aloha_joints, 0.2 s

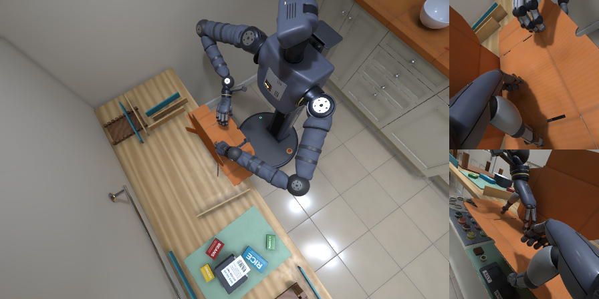R joints 48 69 -106 139 -38 -34 104, 320 -97 846, 19 44 -87, 77 49 42, 62, tips 16 5 124, 21 82 126, 4 82 125, -13 83 122, -28 85 109. L joints 68 38 -93 106 76 -46 -16, 440 42 820, 1 6 -100, -14 99 5, 96, tips 15 12 123, 21 -106 124, 4 -103 125, -12 -106 122, -28 -103 103. Torso joints 688. Base. Camera 610 376 1995, -14 -28 -95, -82 58 -5
[1.185, 0.670, -1.627, 1.852, 1.329, -0.798, -0.273, 1.00, 0.015, 0.012, 0.123, 0.021, -0.106, 0.124, 0.004, -0.103, 0.125, -0.012, -0.106, 0.122, -0.028, -0.103, 0.103, 0.833, 1.207, -1.851, 2.420, -0.658, -0.585, 1.811, 0.65, 0.016, 0.005, 0.124, 0.021, 0.082, 0.126, 0.004, 0.082, 0.125, -0.013, 0.083, 0.122, -0.028, 0.085, 0.109, 0.688, 0.000, 0.000, 0.000]

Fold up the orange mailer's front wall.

[1.186, 0.634, -1.651, 1.809, 1.327, -0.842, -0.264, 1.00, 0.016, 0.012, 0.123, 0.021, -0.107, 0.124, 0.003, -0.113, 0.127, -0.012, -0.106, 0.122, -0.028, -0.104, 0.102, 1.018, 1.176, -1.896, 2.451, -0.284, -0.633, 1.618, 0.67, 0.013, 0.006, 0.124, 0.021, 0.087, 0.126, 0.004, 0.087, 0.125, -0.013, 0.088, 0.122, -0.027, 0.088, 0.110, 0.687, 0.000, 0.000, 0.000]
